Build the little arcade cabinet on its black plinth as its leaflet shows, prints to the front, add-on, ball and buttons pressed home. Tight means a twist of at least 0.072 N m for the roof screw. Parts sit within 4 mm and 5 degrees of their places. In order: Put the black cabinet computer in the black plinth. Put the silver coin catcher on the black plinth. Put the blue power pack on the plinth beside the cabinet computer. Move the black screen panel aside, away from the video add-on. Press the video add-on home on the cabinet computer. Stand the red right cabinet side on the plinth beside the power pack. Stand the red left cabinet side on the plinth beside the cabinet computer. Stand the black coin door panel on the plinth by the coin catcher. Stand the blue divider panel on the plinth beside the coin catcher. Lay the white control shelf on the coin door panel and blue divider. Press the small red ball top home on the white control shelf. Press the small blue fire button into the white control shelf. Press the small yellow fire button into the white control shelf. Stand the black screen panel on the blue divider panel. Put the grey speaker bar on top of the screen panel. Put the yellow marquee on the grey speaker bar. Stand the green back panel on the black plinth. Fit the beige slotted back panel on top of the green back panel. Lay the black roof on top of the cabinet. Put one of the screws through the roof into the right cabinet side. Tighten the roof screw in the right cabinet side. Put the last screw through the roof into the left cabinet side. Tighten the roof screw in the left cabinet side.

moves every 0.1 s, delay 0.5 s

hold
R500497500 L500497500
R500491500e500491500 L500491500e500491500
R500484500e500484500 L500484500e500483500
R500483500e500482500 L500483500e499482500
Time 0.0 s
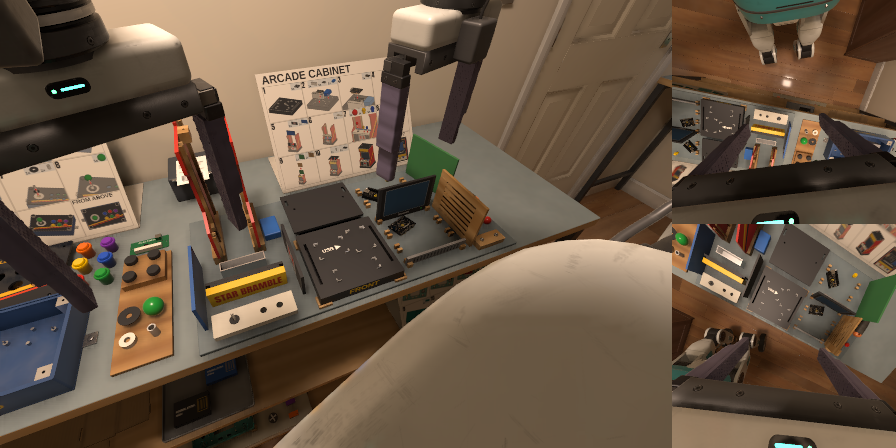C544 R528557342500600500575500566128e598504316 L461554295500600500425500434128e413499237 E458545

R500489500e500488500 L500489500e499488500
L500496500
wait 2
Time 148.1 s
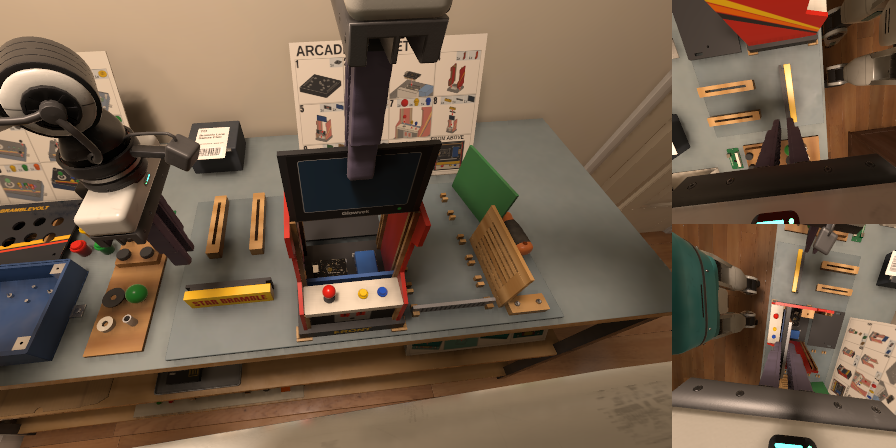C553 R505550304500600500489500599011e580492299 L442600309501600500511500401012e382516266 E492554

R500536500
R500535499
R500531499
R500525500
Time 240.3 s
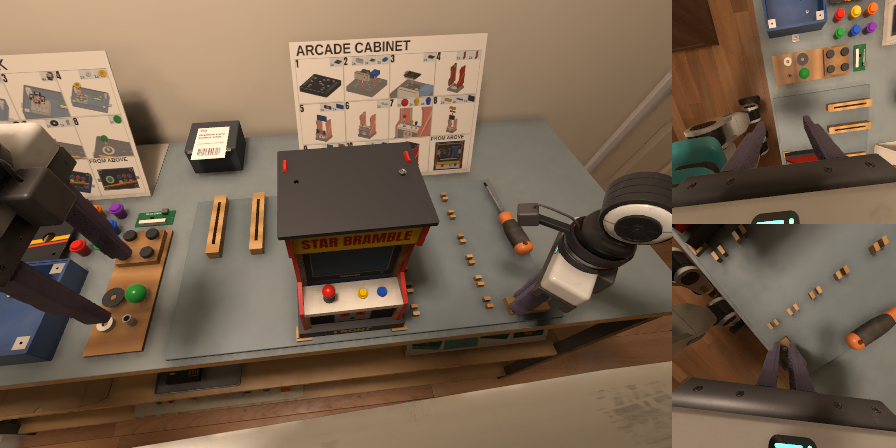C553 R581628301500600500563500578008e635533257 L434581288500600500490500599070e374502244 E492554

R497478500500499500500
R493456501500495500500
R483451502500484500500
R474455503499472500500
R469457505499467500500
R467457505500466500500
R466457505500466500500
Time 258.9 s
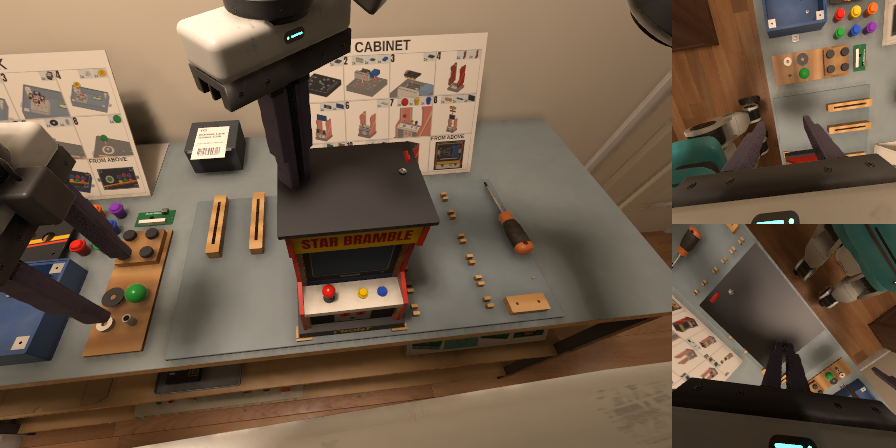C553 R488563314500600500424500435007e561511310 L434580288500600500490500599070e374502244 E492554

R500500500500558500500
R500500500500558500500e501488495
R500500500500558500500
R500500500500557500500e500487494
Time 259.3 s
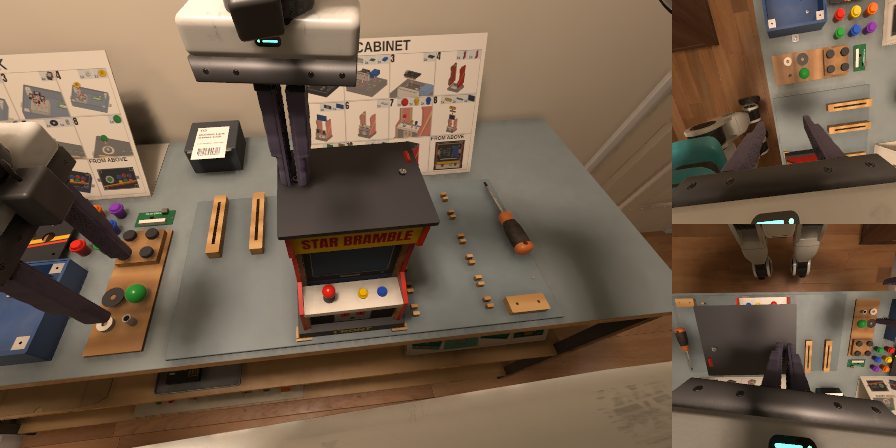C553 R488563314500600500401500517007e562507309 L434580288500600500490500599070e374502244 E492554

R500500500500557500500
R500500500500558500500e499486493
R499500500500558500500
R500500501500558500500e499485492
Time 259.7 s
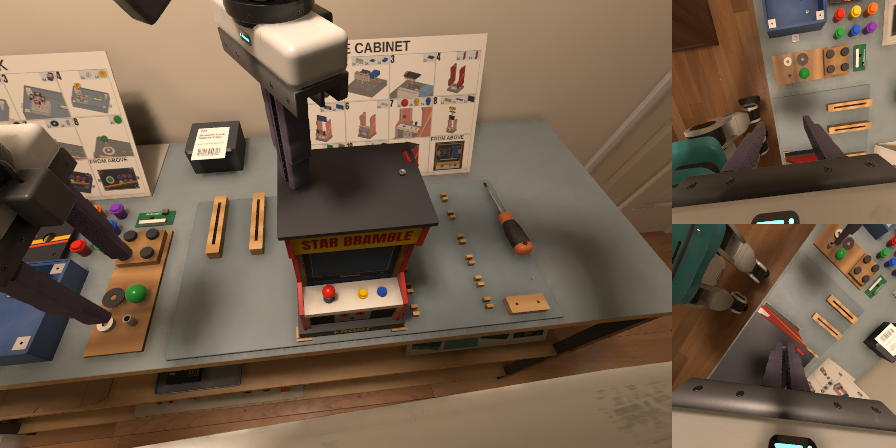C553 R488563314500600500450500587007e563502307 L434581288500600500490500599070e374502244 E492554

R500500501500558501500
R500500501500558500500e498485491
R500500501500557500500
R500500501500557500500e497484489
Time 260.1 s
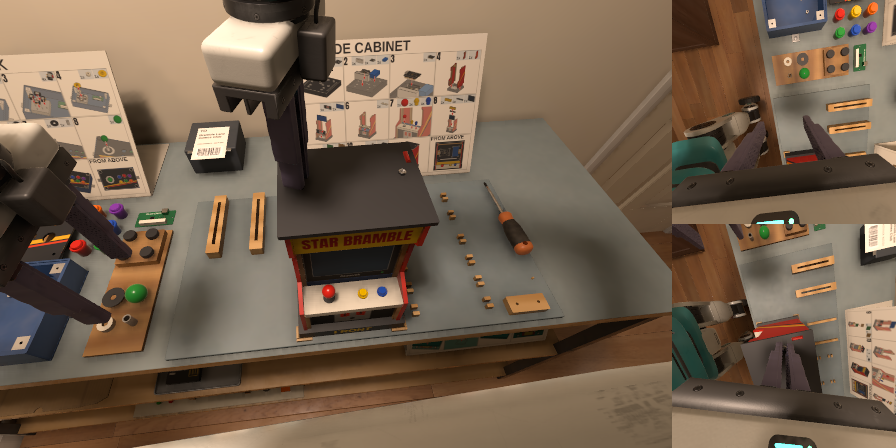C553 R488563314500600500535500594007e562496304 L434581288500600500490500599070e374502244 E492554

R500500500500558500500
R500500500501558500500
R500500501501558500500e494483486
R500500501500558500500
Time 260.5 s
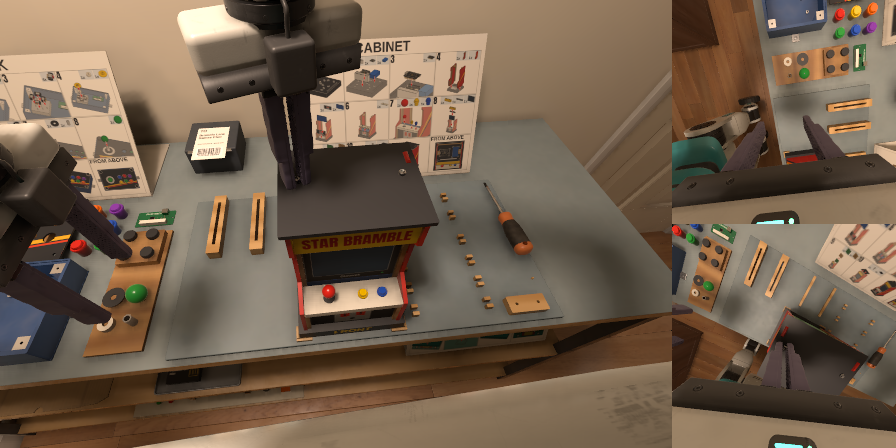C553 R488564314500600500595500532007e562490301 L434581288499600500490500599070e374502244 E492554

R500500501500553500510e492485485
R500500501500533500506
hold
hold
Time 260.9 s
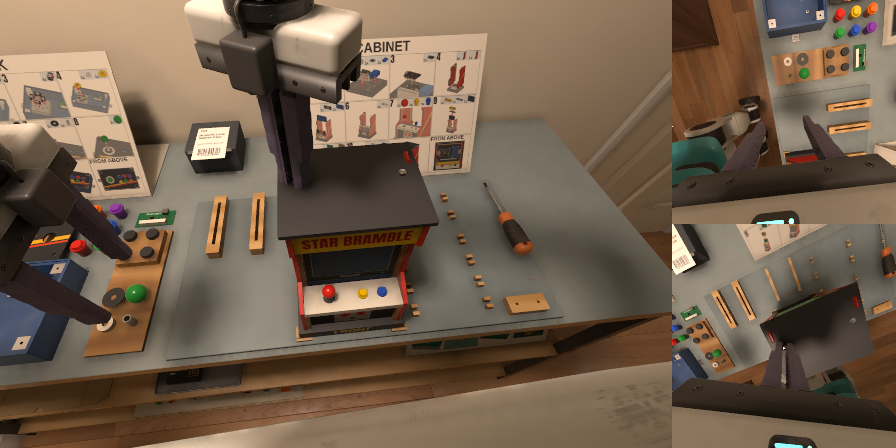C553 R488564314500600500585500447007e560484296 L434581288500600500490500599070e374502244 E492554

R500500499500496500500
R500498499500476500500
R501497500500453500500e508511511
R500498500500444500500
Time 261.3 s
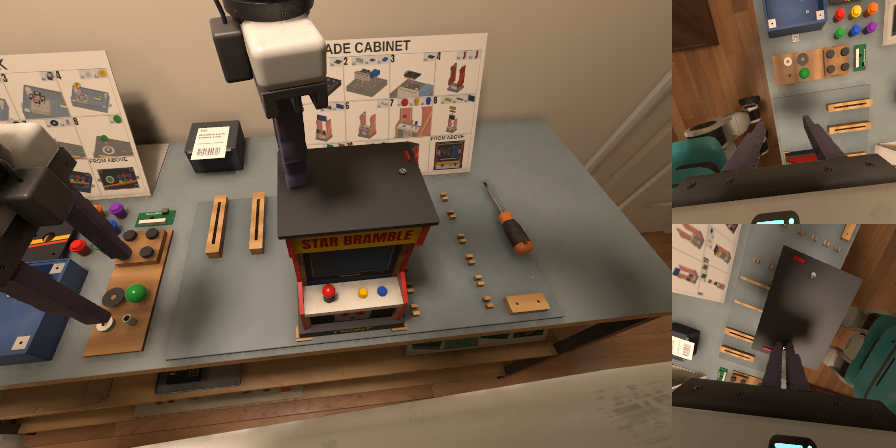C553 R488563314500600500529500404007e557477290 L434581288500600500490500599070e374502244 E492554

R500500500500443500500
R500500500500442500500e506516512
R500500500500442500500
R500500500500442500500e504514510
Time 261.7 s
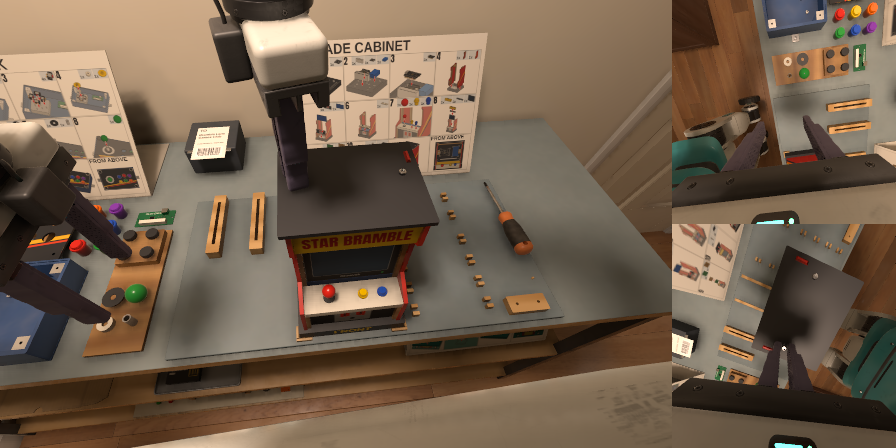C553 R488563314500600500542500409013e558479292 L434580288500600500490500599070e374502244 E492554

R500500500500442500500
R500500500500443500500
R500501500500443500500e501514508
R500501500501442500500
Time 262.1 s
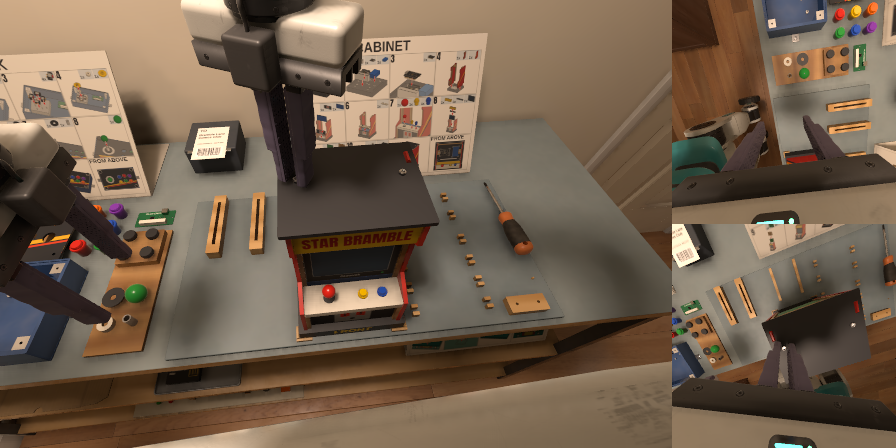C553 R488563314500600500596500474013e561485297 L434581288500600500490500599070e374502244 E492554

R500500500501442500500e500512507
R500500500500442499500
R500500500500442500500e499512506
R499500500500443500500
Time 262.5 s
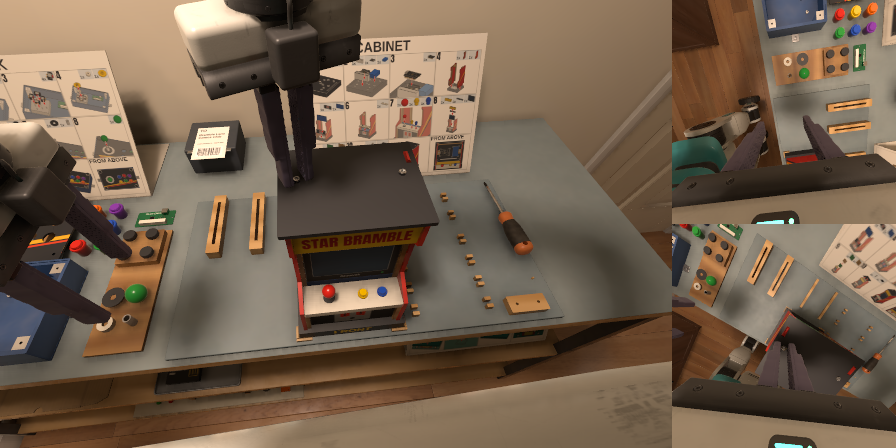C553 R488562314500600500582501558013e562493302 L434581288500600500490500599070e374502244 E492554

R500500500500443500500
R500500499500442500500e499510504
R500500500501442500500
R500500500501442500500
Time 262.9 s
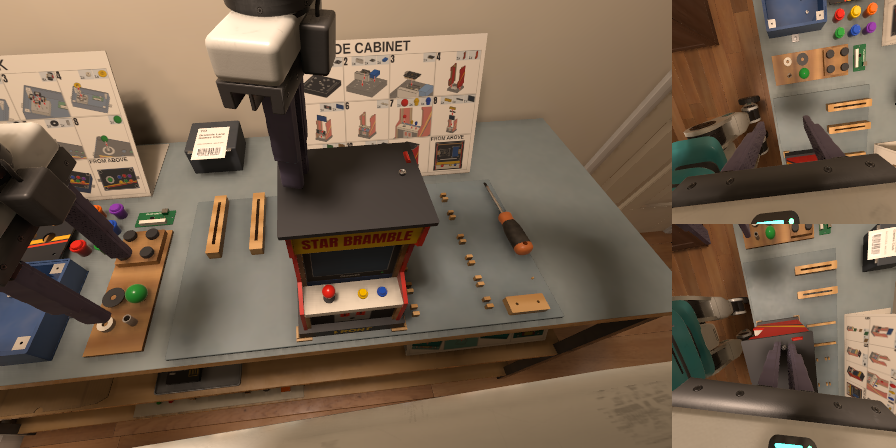C553 R488563314500600500507500600013e563499305 L434581288500600500490500599070e374502244 E492554

R500501500500442500500e499510504
R500501500500443500500
R500500500500443500500
R500502500500442500500e499508502
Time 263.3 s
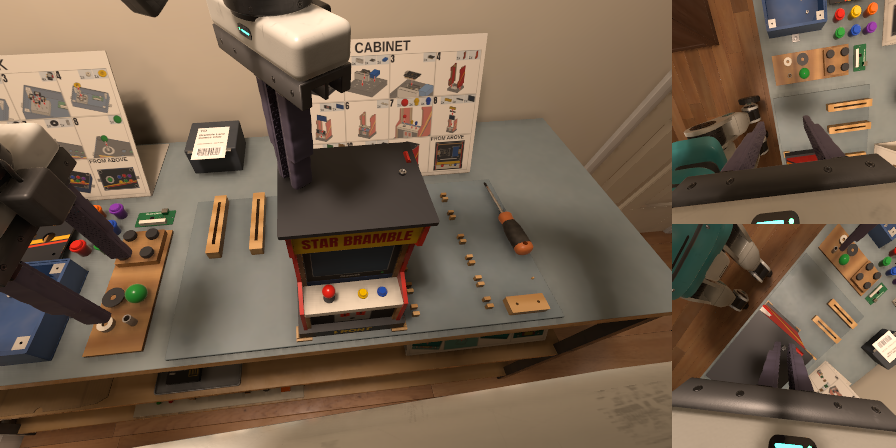C553 R488562314500600499428500569013e562504307 L434581288500600500490500599070e374502244 E492554

R500503500500446500487
R500502500500467500500
R500501500500488500500
hold
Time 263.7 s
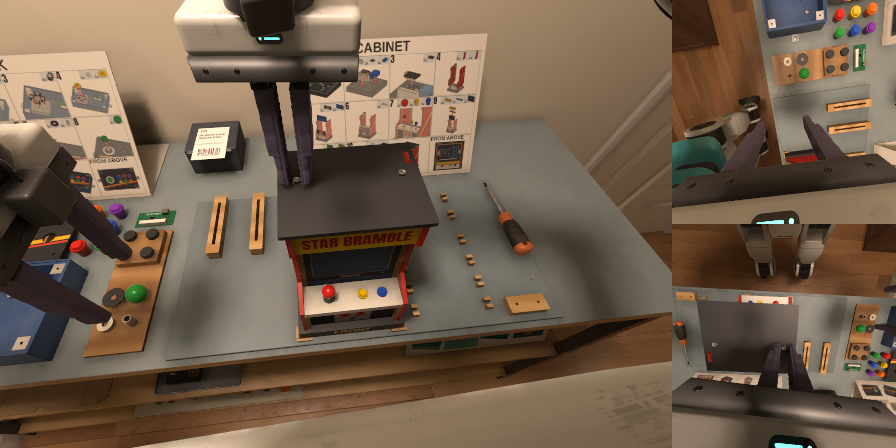C553 R488563314500600500401500488013e562509309 L434581288500600500490500599070e374502244 E492554

hold
hold
hold
hold
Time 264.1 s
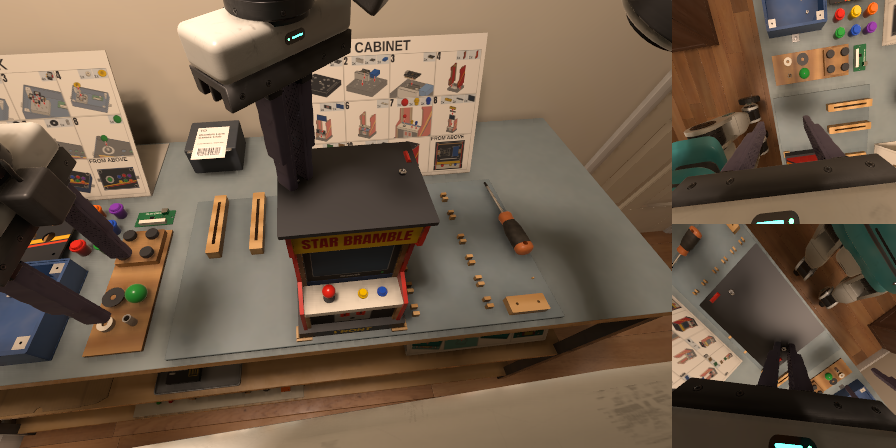C553 R488563314500600500433500425013e561512310 L434581288500600500490500599070e374502244 E492554

R500500500500525500500
R500500500500549500500e501492498
R500500500500557500500
R500500500500558500500e501490497
R500500500500558500500
R500500500500558500500e501489496
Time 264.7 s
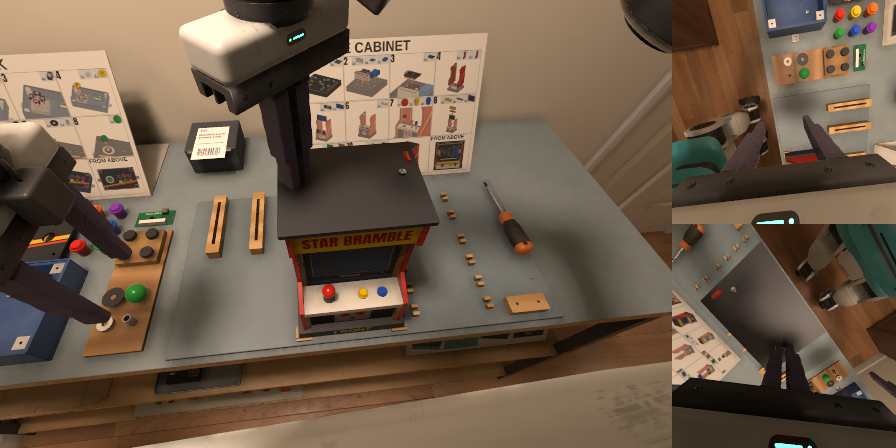C553 R488563314500600500435500424007e561512310 L434581288500600500490500599070e374502244 E492554

R500500500500558500500
R500500500500557500500e500488496
R500500500500557500500
R500500500500558500500e500487495
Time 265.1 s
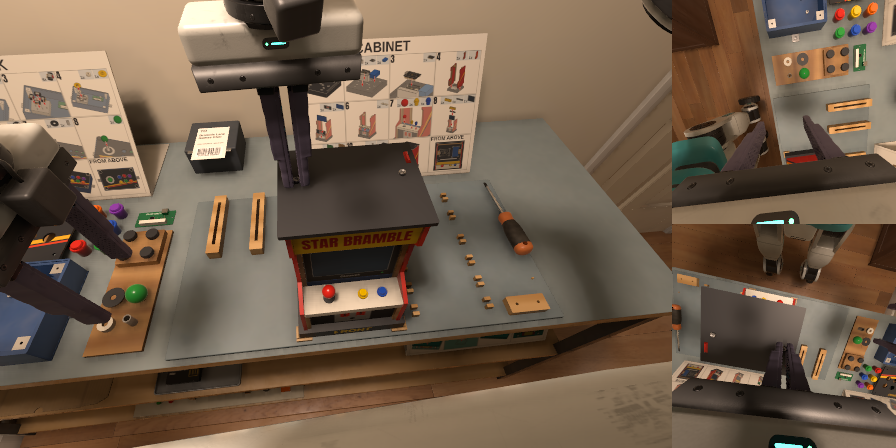C553 R488564314500600500400500495007e562509309 L434581288500600500490500599070e374502244 E492554

R500500500500558500500
R500500500500558500500e499487494
R500500500500558500500
R500500500500557500500e499487493
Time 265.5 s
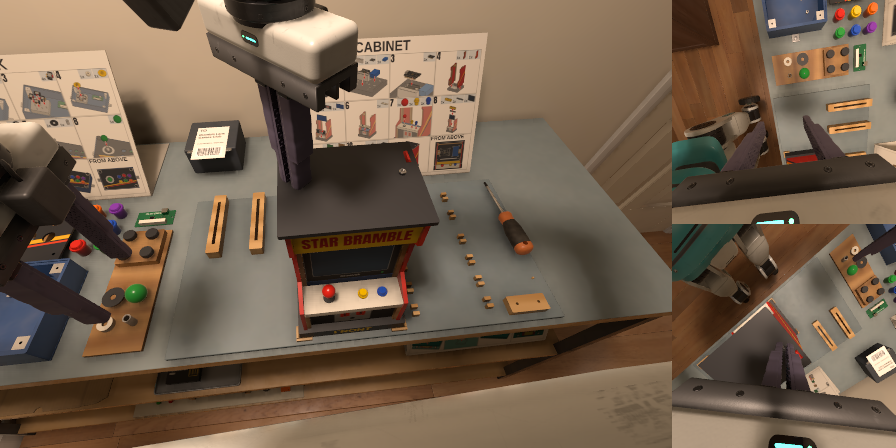C553 R488564314500600500432500574007e563504308 L434581288500600500490500599070e374502244 E492554

R500500500500557500500
R500500500500558500500e498485492
R500500500500558500500
R500500500500558500500e497485490
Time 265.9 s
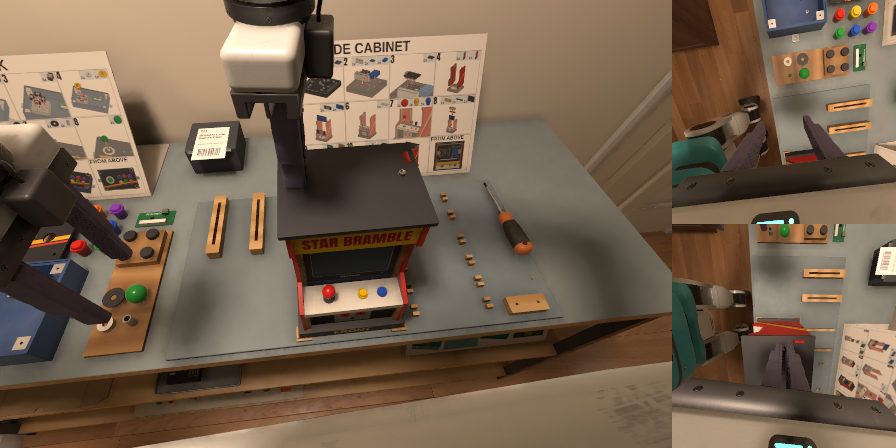C553 R488564314500600500514500599007e563499305 L434581288500600500490500599070e374502244 E492554

R500500500500558500500
R500500500500557500500e496484489
R500500500500557501500
R500500500500558500500e495483487
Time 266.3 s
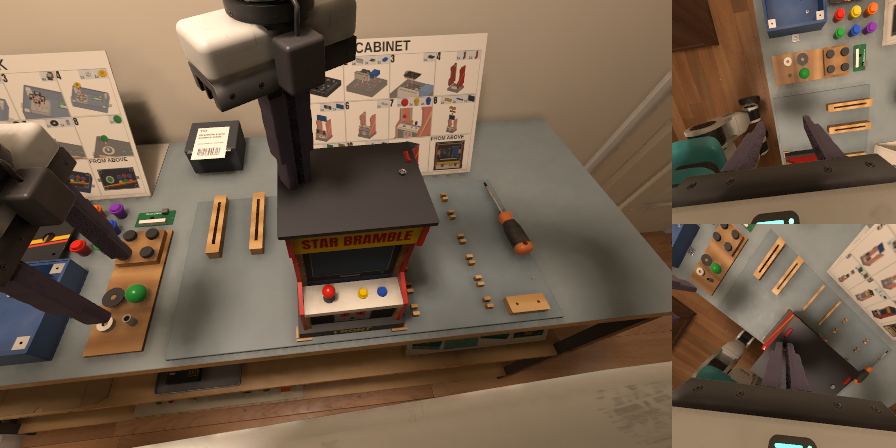C553 R488564314500600500585500552007e562493302 L434581288500600500490500599070e374502244 E492554

R500500500500558500500
R500500500500553500510
R500500501500533500506e495490490
hold
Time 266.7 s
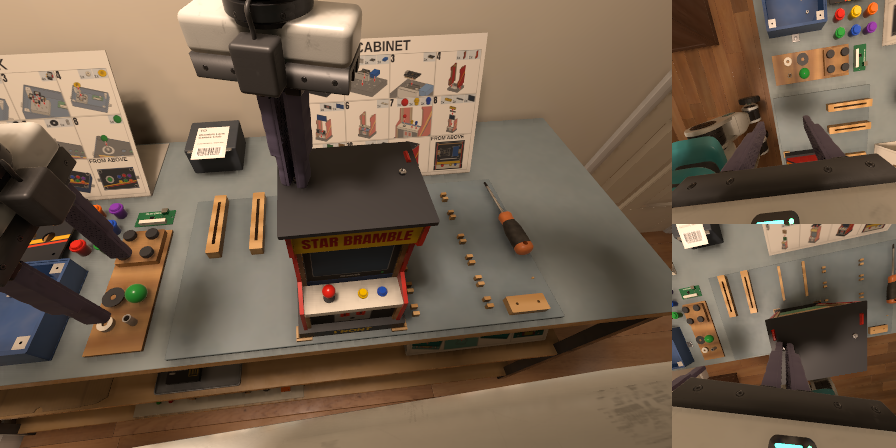C553 R488564314500600500595500467007e560486298 L434581288500600500490500599070e374502244 E492554

R500500500501502500500
hold
hold
R500499500500495500500
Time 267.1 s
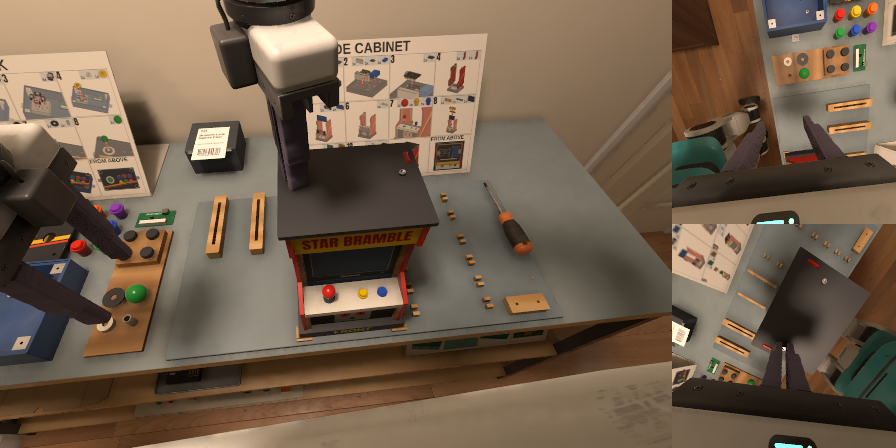C553 R488564314500600500537500407007e558480293 L434581288500600500490500599070e374502244 E492554

R500498500500475500500
R500497500500454500500
R500498501500444500500e506515513
R500500501500442500500
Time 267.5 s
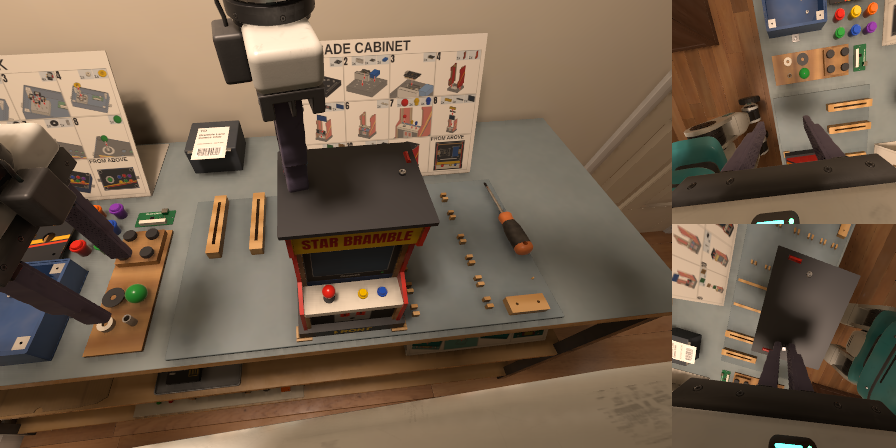C553 R488564314500600500527500404013e557478291 L434581288500600500490500599070e374502244 E492554

R500500499500442500500
R500500499500442499500e503515511
R500501500500443499500
R499501500500443500500e502514509
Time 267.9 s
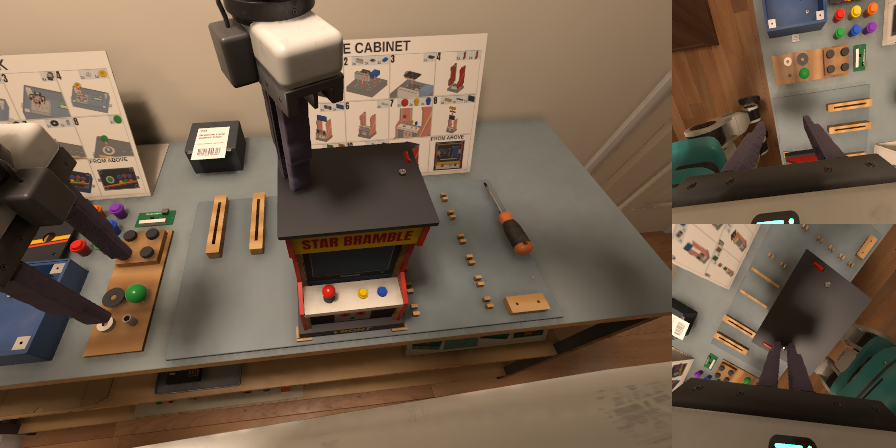C553 R488563314500600500560500420013e559481294 L434581288500600500490500599070e374502244 E492554

R500500500500442500500
R501500500500442500500e501513508
R500500500500442500500
R500500500501442500500
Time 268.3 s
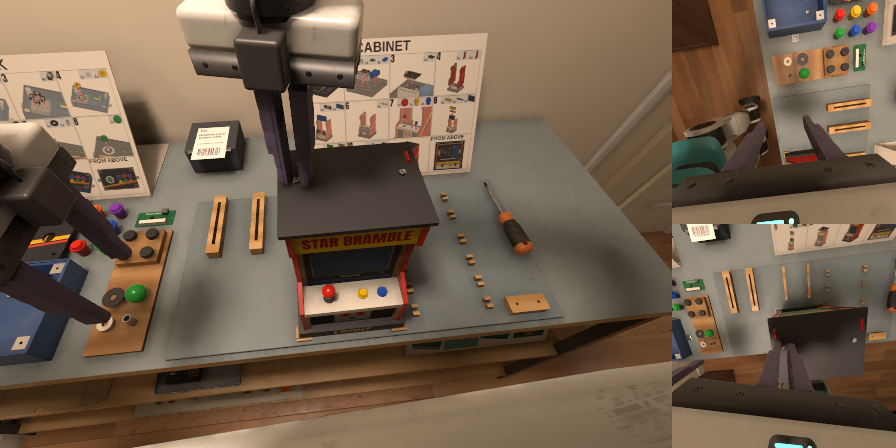C553 R488563314500600500600500496013e562488299 L434581288500600500490500599070e374502244 E492554

R500501500501443500500e499511505
R500500500500443499500
R500500500500442499500
R499500500500442500500e499512505
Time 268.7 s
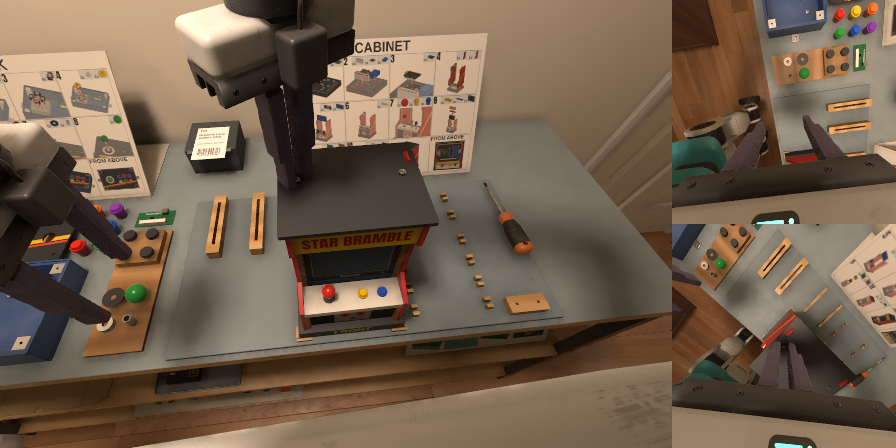C553 R488563314500600500567500574013e563495303 L434581288500600500490500599070e374502244 E492554

R500500500500442500500
R500500500500442500500e500510504
R500501500500442500500
R500500500500442500500
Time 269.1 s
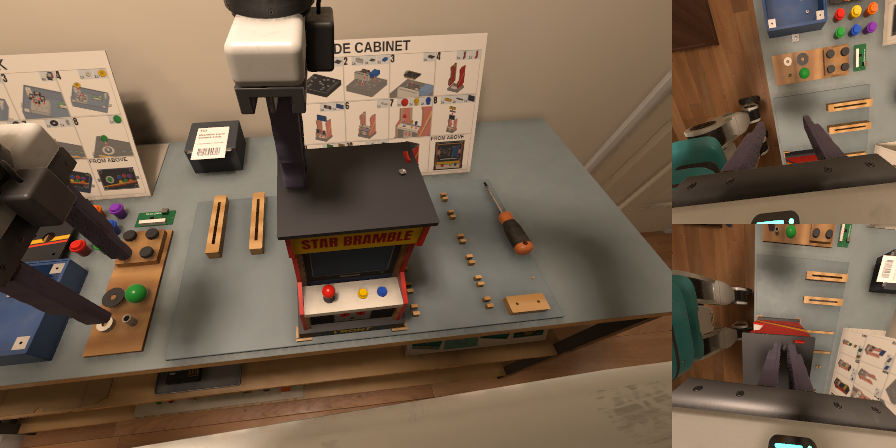C553 R488563314500600500485500599013e563500306 L434581288500600500490500599070e374502244 E492554

R500500500500443500500e499507502
R500501500500443500500
R500502500500442500500
R500503500500446500487e499510503
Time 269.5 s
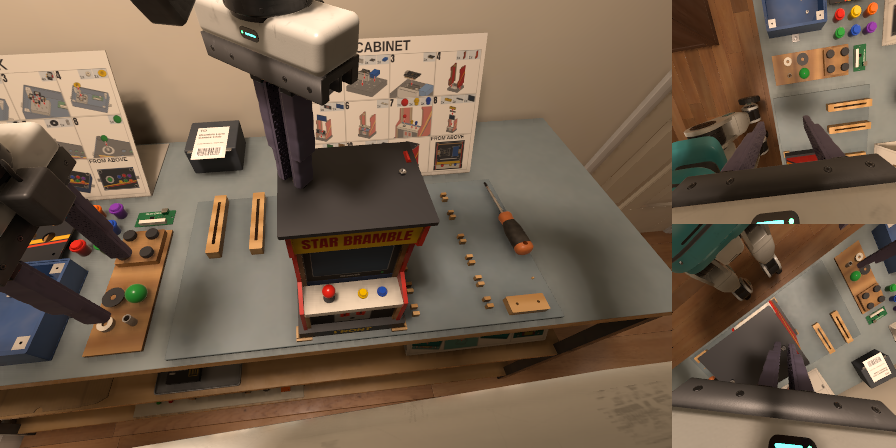C553 R488563314500600500414500551013e562506308 L434581288500600500490500599070e374502244 E492554

R500502500500467501500
R500501500500489500500
R500500500500498500500
hold
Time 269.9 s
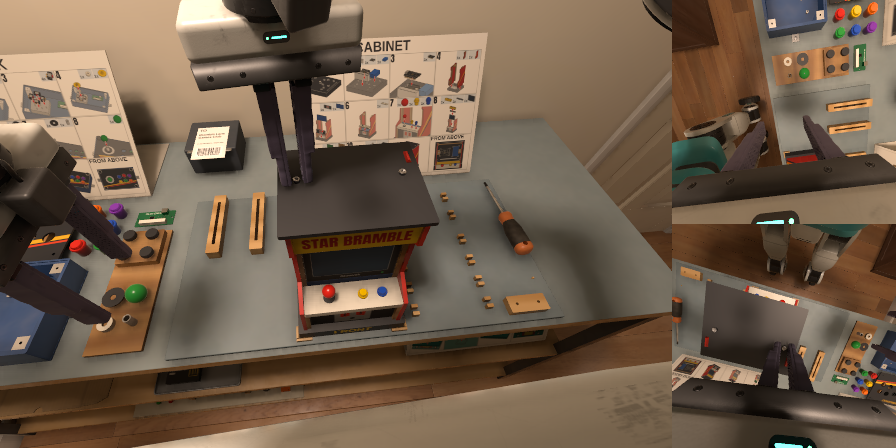C553 R488563314500600500406500467013e561510310 L434581288500600500490500599070e374502244 E492554

hold
hold
hold
R500500500500525500500
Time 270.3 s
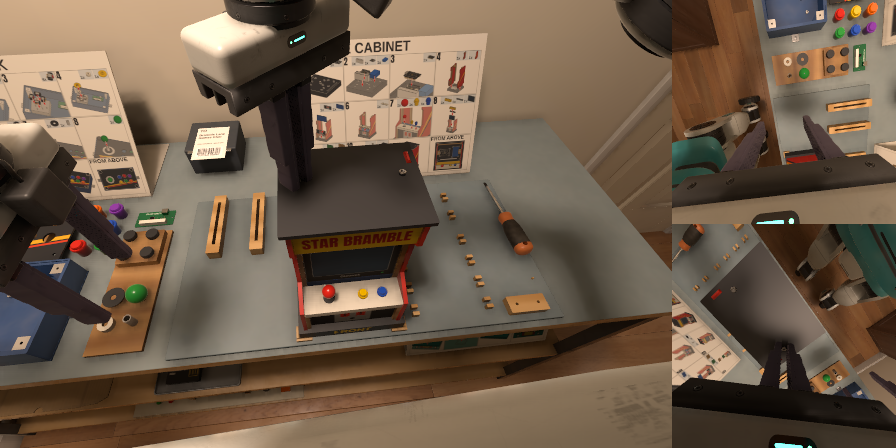C553 R488564314500600500435500424008e561513311 L434581288500600500490500599070e374502244 E492554

R500500500500549500500e500492498
R500500500500557500500
R500500500500558500500e501490497
R500500500500558500500
R500500500500558500500e501488496
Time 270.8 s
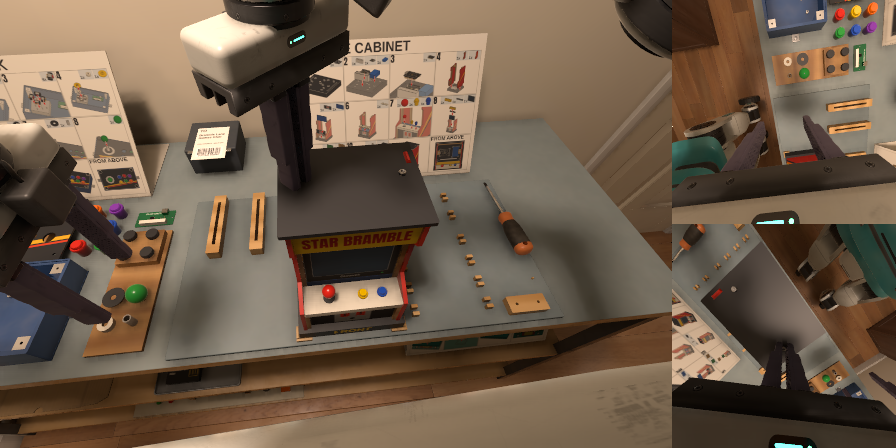C553 R488564314500600500431500427007e561513310 L434581288500600500490500599070e374502244 E492554

R500500500500558500500
R500500500500558500500
R500500500500557500500e501487495
R500500500500557500500
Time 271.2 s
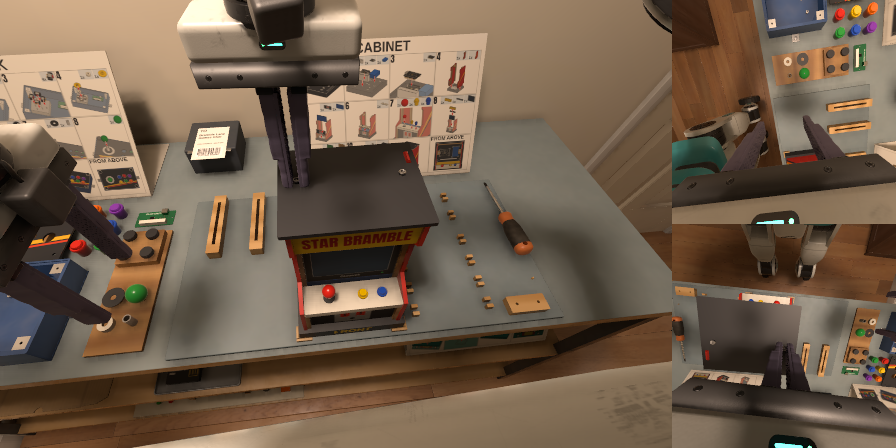C553 R488564314500600500400500505007e562509309 L434581288500600500490500599070e374502244 E492554

R500500500500558500500
R500500500500558500500e499488495
R500500500500558500500
R500500500500558500500e499486493
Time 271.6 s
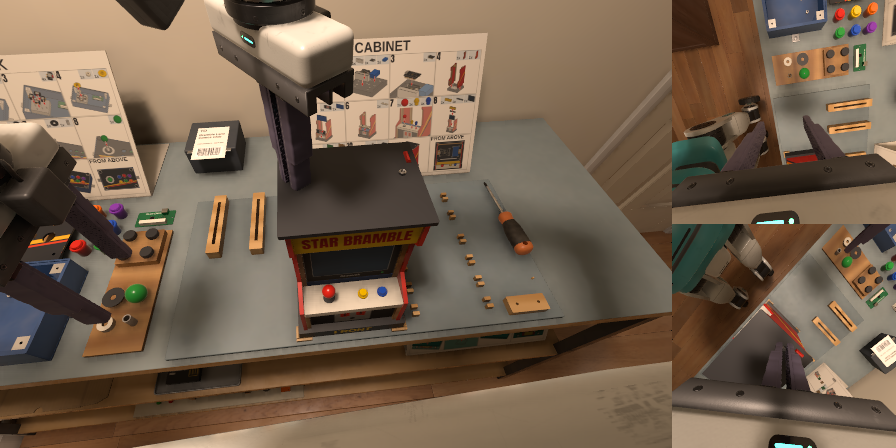C553 R488564314500600500441500581007e563505308 L434581288500600500490500599070e374502244 E492554

R500500500500558500500
R500500500500558500500e498486492
R500500500500557500500
R500500500500557500500e498485491
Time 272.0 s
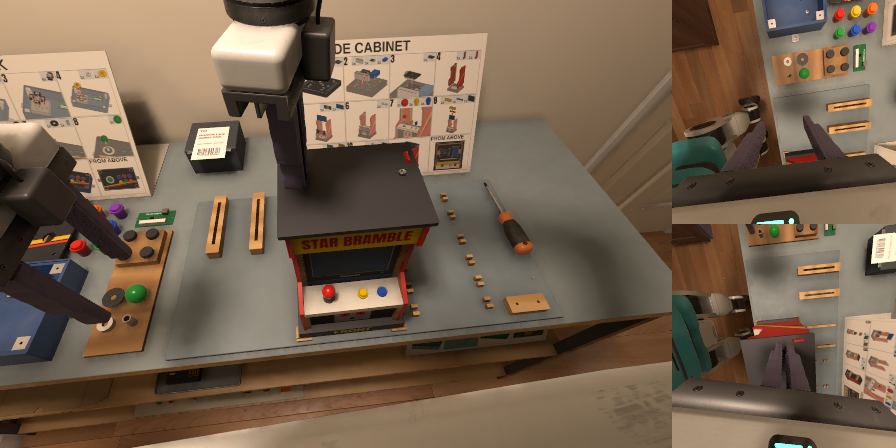C553 R488564314500600500525500597007e563500306 L434581288500600500490500599070e374502244 E492554

R500500500500558500500
R500500500500558500500e497484489
R500500500500558501500
R500500500500558501500e496483487
